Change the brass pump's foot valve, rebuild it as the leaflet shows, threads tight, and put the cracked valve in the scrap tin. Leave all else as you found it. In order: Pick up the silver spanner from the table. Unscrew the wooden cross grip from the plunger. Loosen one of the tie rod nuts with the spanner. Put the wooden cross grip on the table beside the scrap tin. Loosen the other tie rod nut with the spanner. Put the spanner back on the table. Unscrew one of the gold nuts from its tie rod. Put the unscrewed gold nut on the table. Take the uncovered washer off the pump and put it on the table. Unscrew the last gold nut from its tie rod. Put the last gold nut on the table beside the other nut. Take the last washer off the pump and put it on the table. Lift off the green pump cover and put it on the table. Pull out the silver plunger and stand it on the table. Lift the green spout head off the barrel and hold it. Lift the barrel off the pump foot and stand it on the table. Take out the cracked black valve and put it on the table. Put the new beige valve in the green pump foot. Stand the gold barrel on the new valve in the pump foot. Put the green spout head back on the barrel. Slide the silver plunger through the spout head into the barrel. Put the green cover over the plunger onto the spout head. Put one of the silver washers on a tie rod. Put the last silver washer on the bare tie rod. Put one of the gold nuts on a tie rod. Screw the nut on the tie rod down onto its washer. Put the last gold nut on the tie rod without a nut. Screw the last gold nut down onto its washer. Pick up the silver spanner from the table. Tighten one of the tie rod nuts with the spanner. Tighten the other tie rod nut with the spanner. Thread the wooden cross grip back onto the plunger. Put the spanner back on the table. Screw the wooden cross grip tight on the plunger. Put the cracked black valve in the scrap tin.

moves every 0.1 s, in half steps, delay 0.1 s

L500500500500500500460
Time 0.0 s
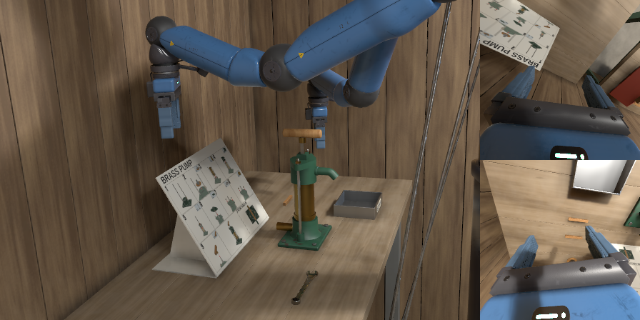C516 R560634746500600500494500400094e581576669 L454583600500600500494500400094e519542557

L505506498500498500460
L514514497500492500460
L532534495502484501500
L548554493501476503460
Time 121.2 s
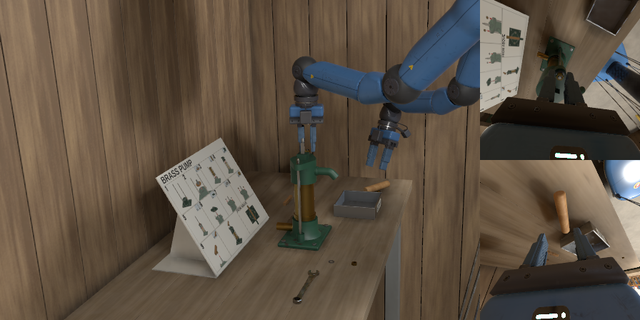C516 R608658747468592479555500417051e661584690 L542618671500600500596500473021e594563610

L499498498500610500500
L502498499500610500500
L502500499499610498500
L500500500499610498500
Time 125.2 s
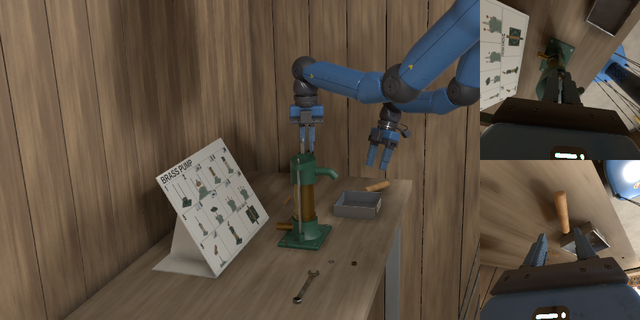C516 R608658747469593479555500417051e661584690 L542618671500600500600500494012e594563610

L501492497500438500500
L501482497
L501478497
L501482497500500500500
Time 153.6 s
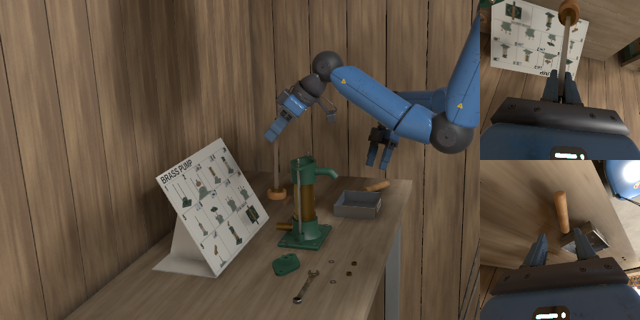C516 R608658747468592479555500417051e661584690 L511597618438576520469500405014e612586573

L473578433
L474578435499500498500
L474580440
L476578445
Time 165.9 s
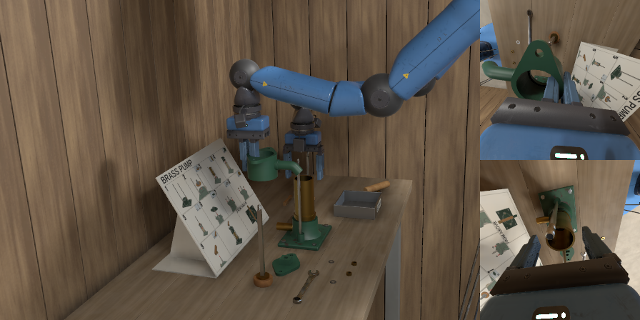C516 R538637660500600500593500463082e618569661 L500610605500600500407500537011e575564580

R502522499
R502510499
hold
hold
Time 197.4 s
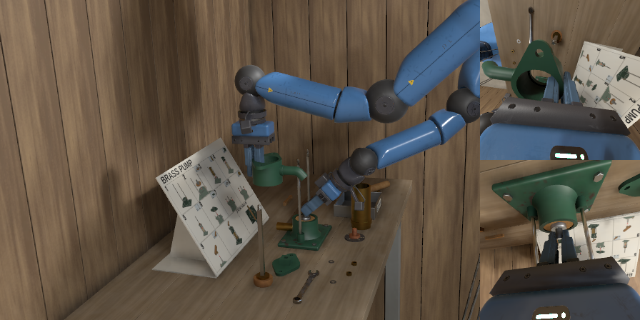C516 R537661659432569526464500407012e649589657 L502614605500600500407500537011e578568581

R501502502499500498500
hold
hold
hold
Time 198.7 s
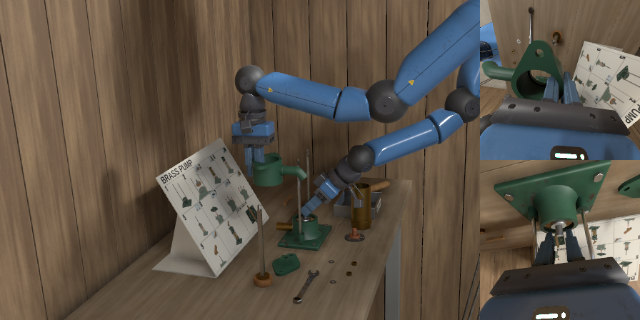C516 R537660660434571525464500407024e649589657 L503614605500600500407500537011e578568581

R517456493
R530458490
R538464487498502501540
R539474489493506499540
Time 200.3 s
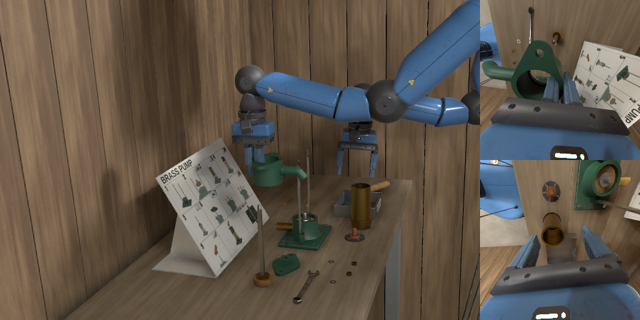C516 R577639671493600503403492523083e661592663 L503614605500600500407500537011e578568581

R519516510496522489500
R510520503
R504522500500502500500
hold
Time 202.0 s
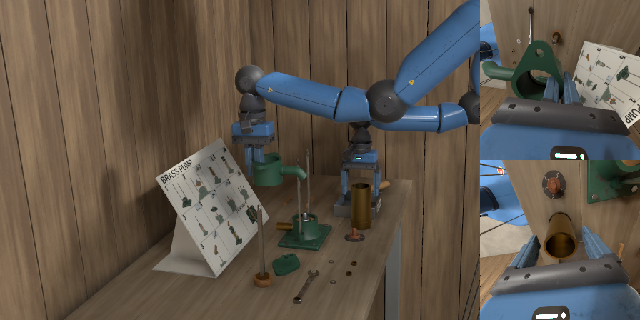C516 R580655673500600500407500537083e660592664 L503614605500600500407500537011e578568581

R503500501500500500460
R503500501500500500460
R502498499500500500460
R502498499500500500460
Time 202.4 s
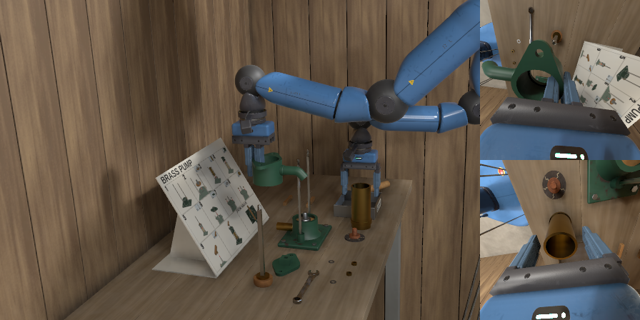C516 R580655673500600500407500537082e660592664 L503614605500600500407500537011e578568581

R500498500500500500460
R500498500500500500490
R500498500500500500490
R502498499500500500490
hold
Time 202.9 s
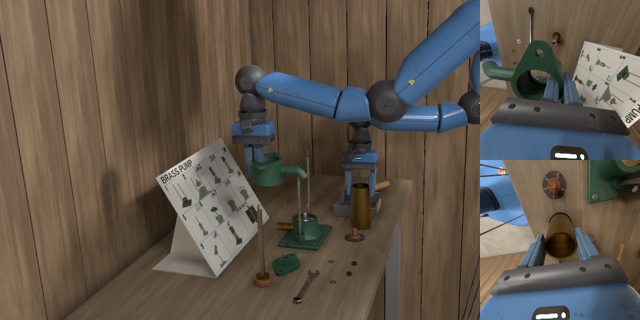C516 R580655673500600500407500537057e660592664 L503614605500600500407500537011e578568581

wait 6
R500498500
hold
hold
R500486500
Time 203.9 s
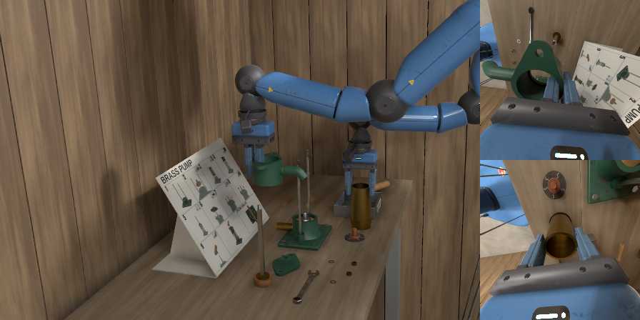C516 R580655673500600500407500537057e660592664 L503614605500600500407500537011e578568581

R499472498
R497460497
R492450490501500502500
R474444474501500504500
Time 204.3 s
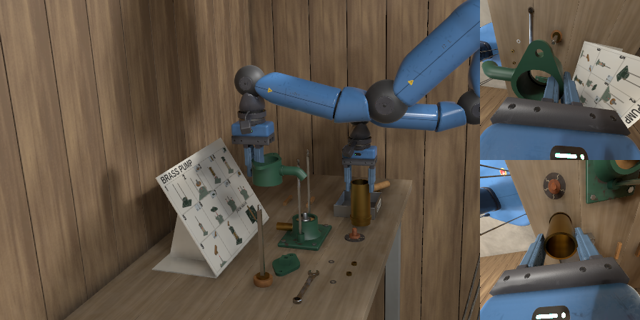C516 R580651673500600500407500537057e660592664 L502614605500600500407500537011e578568581

R455442458502500506500
R440442446502500506500
R431444441503500507500
R428448443503500507500
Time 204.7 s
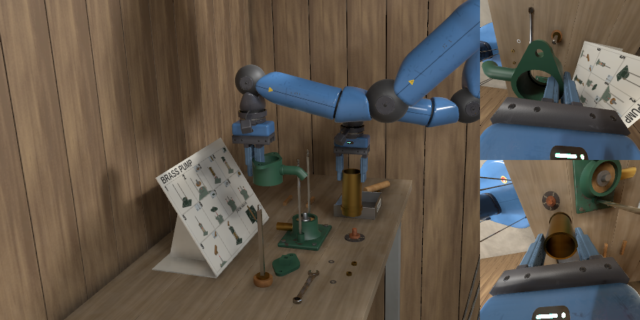C516 R571640665498600501407497537057e652590662 L503614605500600500407500537011e578568581

R431452446502500506500
R439460460502500506500
R447470476
R455482494500500504500
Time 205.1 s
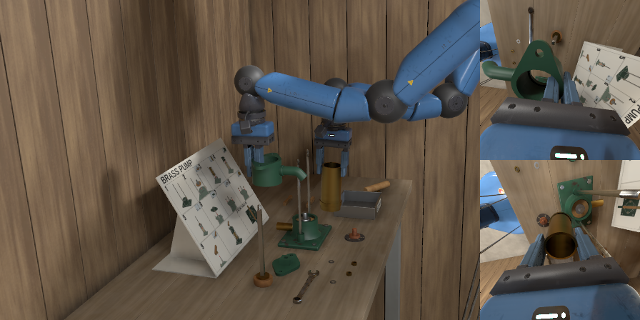C516 R555631653493600503407493537057e638584658 L502614605500600500407500537011e578568581

R456492509
R454500520
R449500523
R459508516
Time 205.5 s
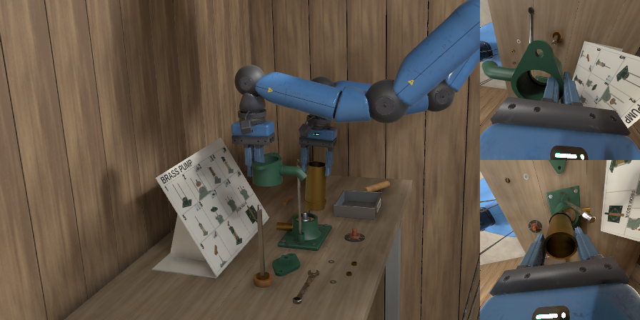C516 R544631654492600502407492537057e629579658 L502614605500600500407500537011e578568581

R478514509
R495518504
R501514502
R506506500
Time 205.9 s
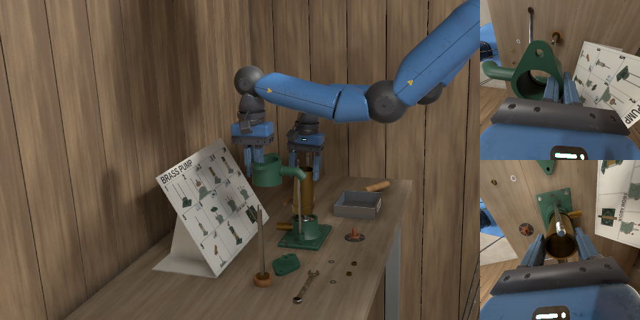C516 R537635657492600502407491537057e623574659 L502614605500600500407500537011e578568581

hold
hold
hold
hold
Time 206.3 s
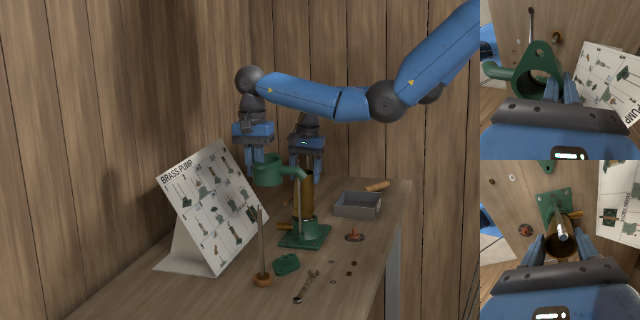C516 R538637657492600502407491537057e623574659 L502614605500600500407500537011e578568581

hold
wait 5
R504494500502500499500
R504498500
R503502501
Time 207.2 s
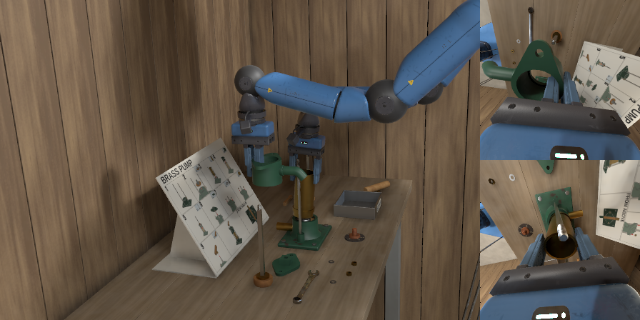C516 R538637657492600503407492537057e623574659 L502614605500600500407500537011e578568581

R503502501
R504500500
R508498499
R510496498
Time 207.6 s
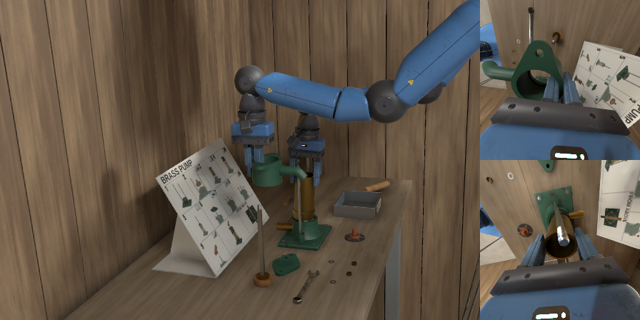C516 R538639657492600503407492537057e622574659 L502614605500600500407500537011e578568581

R511494496
R511492496
R507494497502500499500
R504496500500500496500
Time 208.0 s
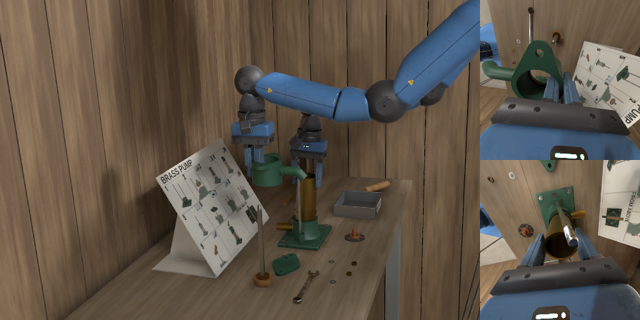C516 R539639657491600503407491537057e624576659 L502614605500600500407500537011e578568581

R501498502499500492500
R499498503498500490500
R497496503498500490500
R499498503497500493500
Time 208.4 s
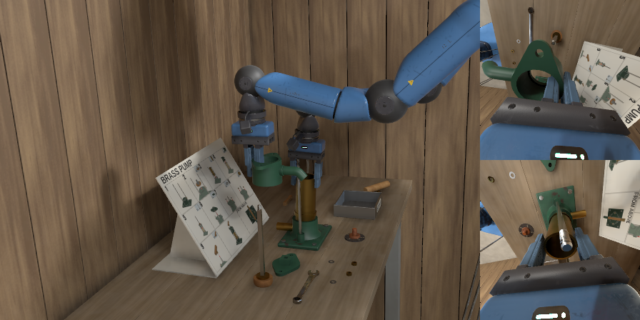C516 R538640657495600502407495536057e621573659 L502614605500600500407500537011e578568581

R499500503
R499500503499500496500
R501496502
R503498501
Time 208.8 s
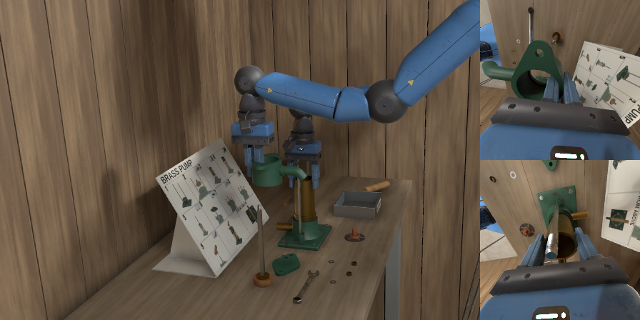C516 R537641658500600500407500537057e616569660 L502614605500600500407500537011e578568581

R502498499502500499500
hold
hold
R502494499
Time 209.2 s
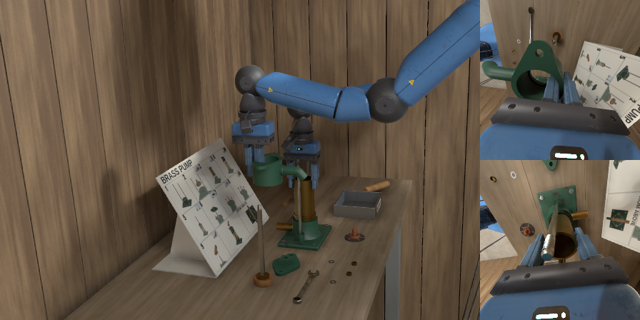C516 R537641658500600500407500537057e616568660 L503614605500600500407500537011e578568581

hold
hold
hold
hold
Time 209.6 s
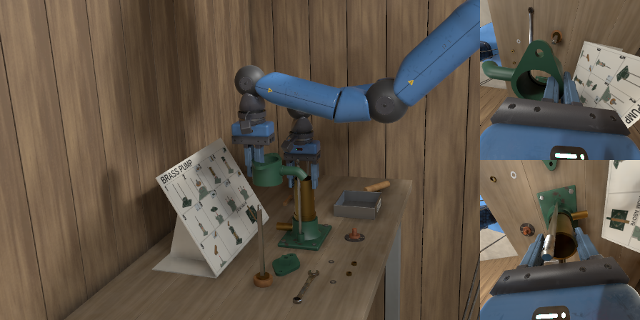C516 R537641658500600500407500537057e616568660 L502614605500600500407500537011e578568581

R504492499
hold
hold
hold
R503498501500500500525
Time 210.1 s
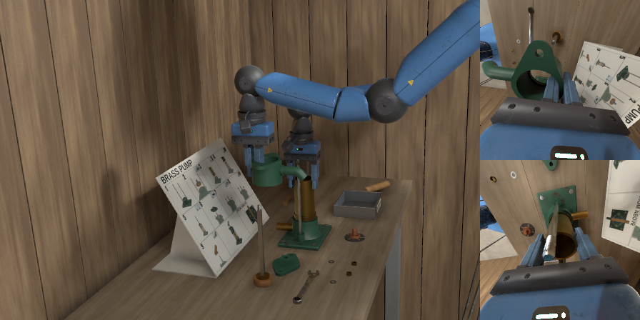C516 R537641657500600500407500537057e616569660 L502614605500600500407500537011e578568581

hold
hold
hold
hold
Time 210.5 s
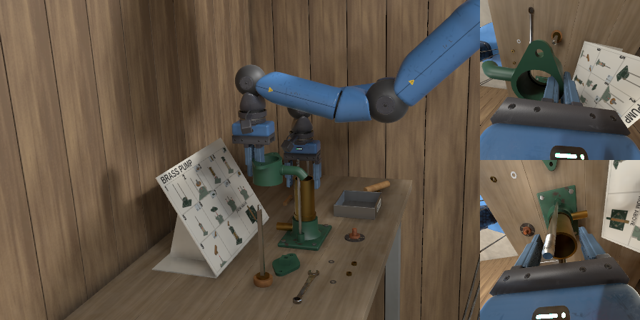C516 R537641658500600500407500537077e615568660 L503614605500600500407500537011e578568581

hold
R504494499
R504484500
R504472500
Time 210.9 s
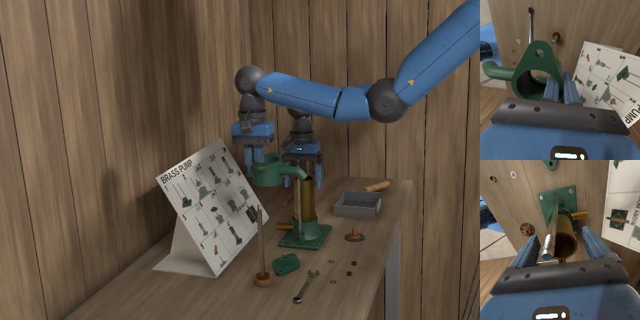C516 R537641658500600500407500537082e616568660 L502614605500600500407500537011e578568581

R504460500
R504456505500500500469 L504492505
R509462516500502500500 L510490515
R516476535501508497500 L520488533
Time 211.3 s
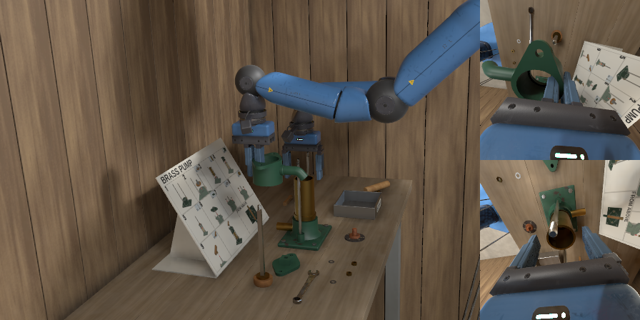C516 R537633658500600500407500537082e617570660 L503614605500600500407500537011e578568581

R528494560503512497500 L531486556
R540508579505516496500 L540482579
R554516586505518496500 L547480591
R562520585506518493500 L549480595
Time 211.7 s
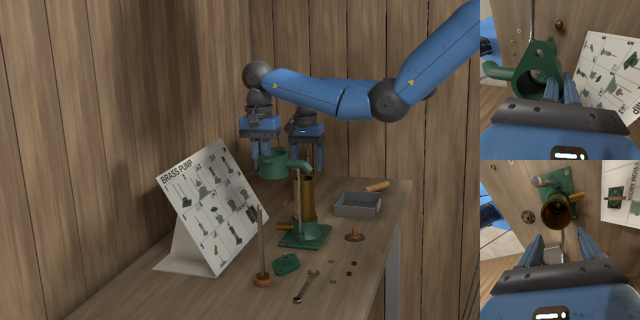C516 R542632670502600502410501544058e621573665 L508612617500600500407500537011e581568586

R569522580506516493500 L547480596
R571524575506516493500 L546480594
R570526573506516493500 L548480593
R571526575506516493500 L547484591
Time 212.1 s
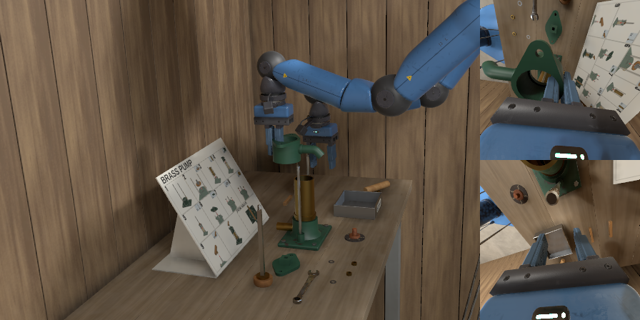C516 R557637688507600505417503556051e631580670 L518609638500600499407500537011e584567596

R573526574508514493500 L544488590
R573528574508514493500 L541494581
R571528575508514493500 L532506558
R570528573508514493500 L519518536
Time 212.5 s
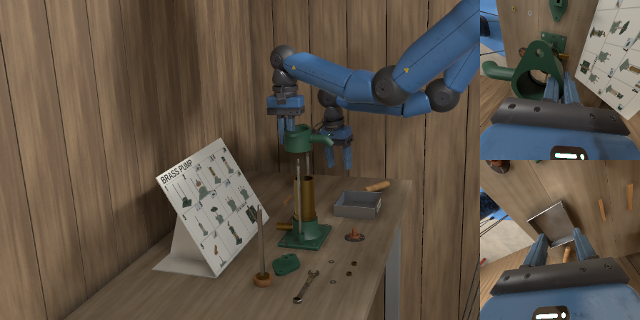C516 R572643704513599509424504565051e640584674 L527608658500600499407500537011e587563606

R572528573510514492500 L509530512
R572528573510514494500 L502538499
R571528571510514494500 L500544496
R570528573510514494500 L503540497
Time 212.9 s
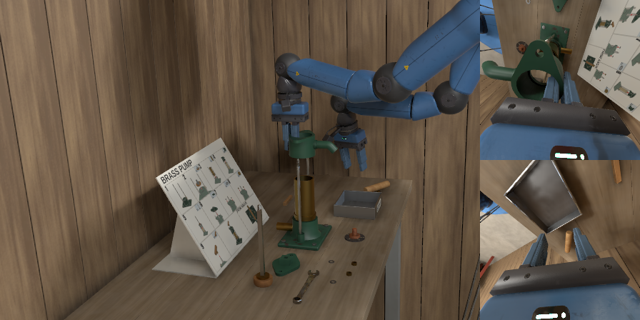C516 R588650721520597513432504573051e648587677 L530616663500600499407500537011e588562609

R571530575509514494500 L504530499
R569532570509514494500 L504518500
R561534562509512494500
R547534548507508497500
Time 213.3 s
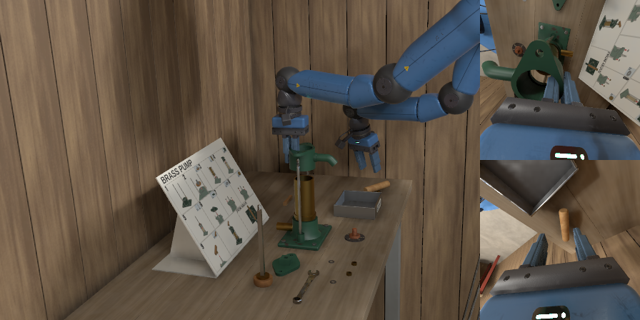C516 R603657737526595517440502580051e652588681 L529624663500600500407500537011e589562608

R529532529506506498500 L501492497
R514530514
R506526504
R502520499
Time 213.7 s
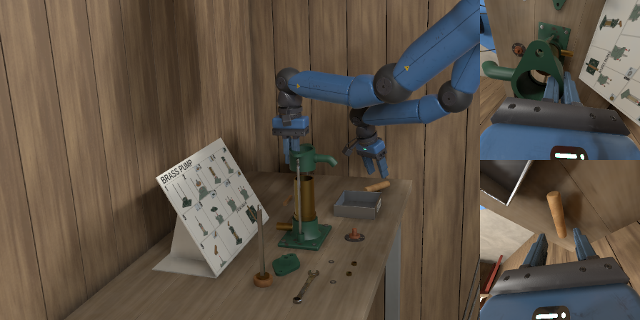C516 R610664744529594518445501583051e652587684 L530624662500600500407500537011e589562608

hold
R500500500
hold
hold
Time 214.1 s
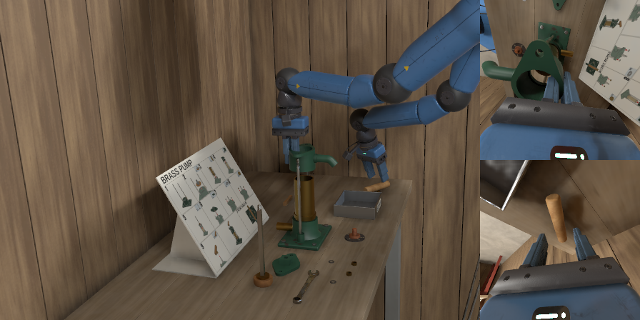C516 R610667744529594519444500583051e651587685 L530624662500600500407500537011e589562608

hold
hold
R497500499
hold
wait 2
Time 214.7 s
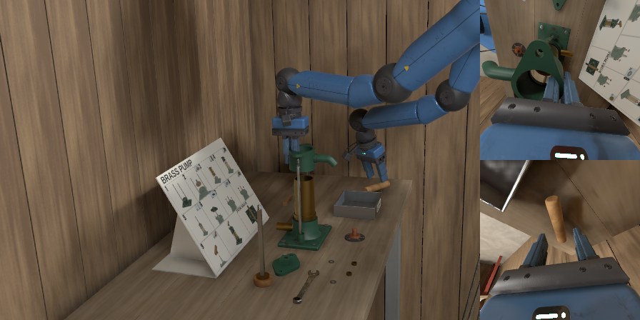C516 R609667744529594519444500583051e651586685 L529624662500600500407500537011e589562608

L504496499
L506500498
L505502496
L504502499
L504502500
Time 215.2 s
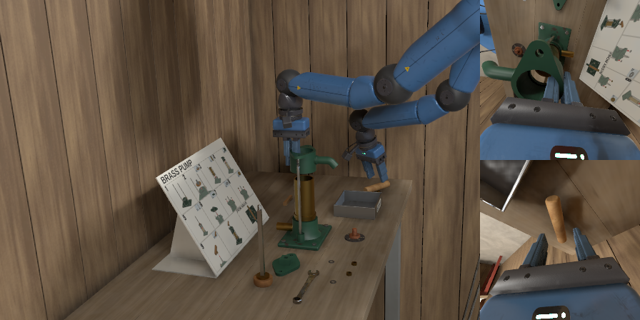C516 R609667744529594519444500583051e651586685 L530626662500600500407500537011e589563608

L501500502
L499496503499498498500
L497494499
L499494496
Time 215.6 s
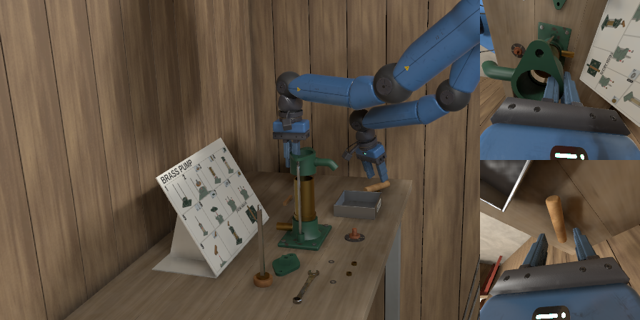C516 R609667744529594519444500583051e651586685 L530627662500600500407500537011e589562608

L500494494
L504494494
L507494497
L509494501
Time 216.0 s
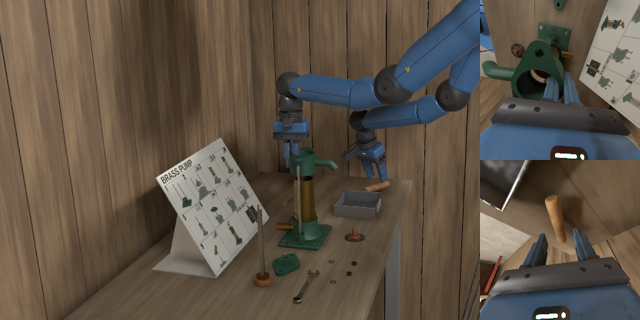C516 R609667745529594519444501583051e651586685 L530627662500600500407500537011e589563608

L508494503
L503494503
L503498501
L502502499
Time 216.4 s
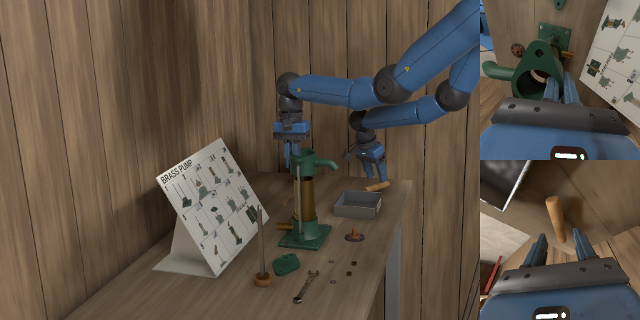C516 R609667744529594519444500583051e651586685 L530627662500600500407500537011e589563608

L502504499
L502504499
L504502499
L504502499
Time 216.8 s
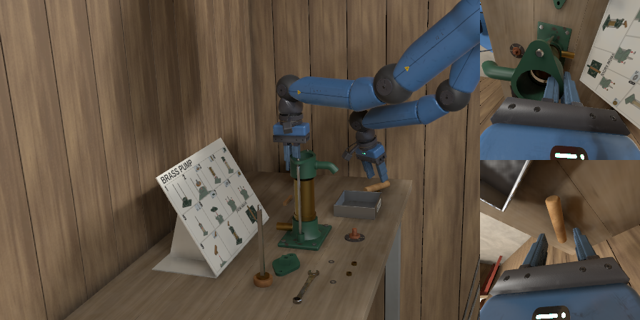C516 R609667744529594519444500583051e651586685 L530630662500600500407500537011e589563608

L504504499
L502504499
L502502499
L502500499501500502500
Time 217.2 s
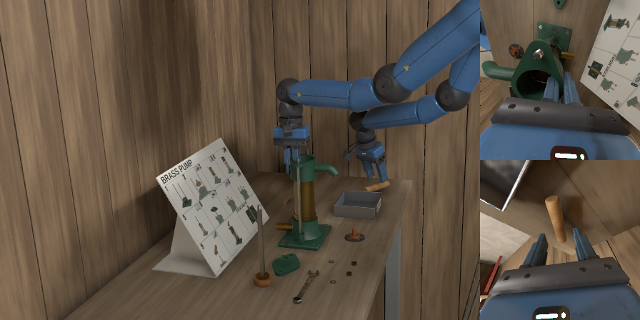C516 R609667744529594519444500583051e651586685 L530631662500600500407500537011e589562608

L501502497497500503500
L501502497492500501500
L503504497493500499500
L504504499495500493500
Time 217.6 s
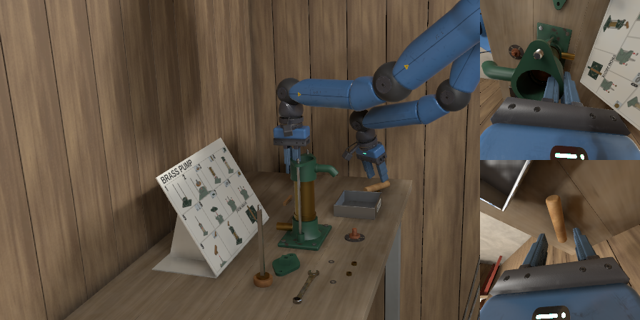C516 R609667744529594519444500583051e651586685 L530632662500600498407500537011e588562609

L504504499499500492500
L503502501505500496500
L501500502507498501500
L501500502509498505500
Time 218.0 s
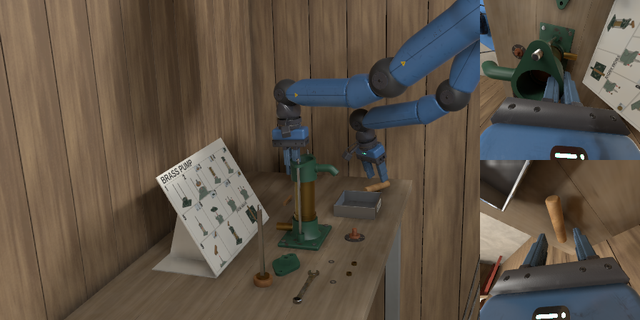C516 R609667744529594519444500583051e651586685 L530632662503600499407504537011e586559610

L501500502507500506500
L500502500500500506500
L500506500497500503500
L502510499497500499500
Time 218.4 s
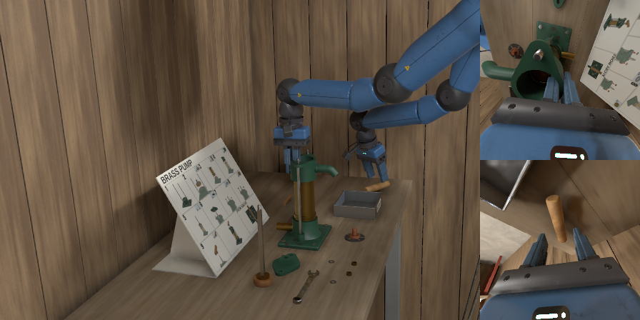C516 R610667744529594519444500583051e651586685 L530632662499600500407499537011e588562608

L502512499499498498500
L502512499
L502512499
L500496500499500498500
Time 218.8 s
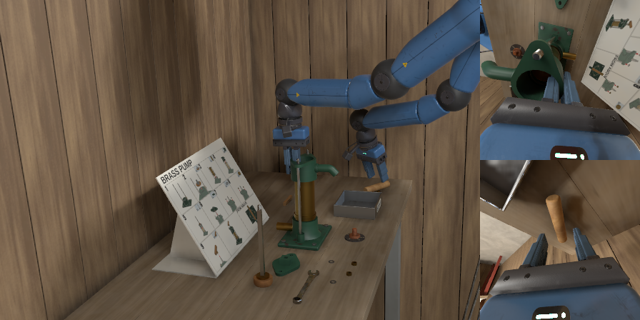C516 R610667744529594519444500583051e651586685 L530632662502600499407502537011e587560609

L500496500500500500500
hold
hold
hold
